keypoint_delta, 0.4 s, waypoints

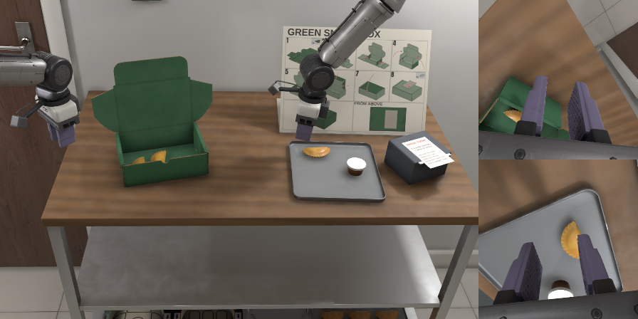R 190 809 1191, -7 100 2, 24 0 97, 41. L -398 749 1056, 0 100 0, -70 0 72, 26. Base. Camera 903, 1 61 79, 100 -2 0

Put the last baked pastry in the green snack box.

R593505511521501493479500496 B500500500
